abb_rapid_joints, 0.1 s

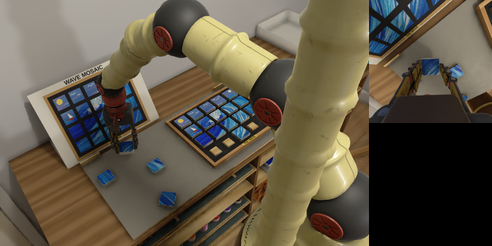R joints -28 39 28 70 1 41 42, 633 327 96, 1 1 -100, -25 -97 -2, 50. Torso joints 263. Base. Camera -160 341 940, 68 -20 -70, -33 -94 -5
MoveAbsJ [-28.2,39.3,28.4,69.7,0.8,41.4,42.2], vmax, fine, tool0;
g_MoveTo 50.3;
Set_torso [263.1];
Set_base [0.0,0.0,0.0];

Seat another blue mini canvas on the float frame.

MoveAbsJ [-23.4,35.2,30.8,74.6,0.3,38.8,57.2], vmax, fine, tool0;
g_MoveTo 45.6;
Set_base [0.0,-0.1,0.0];
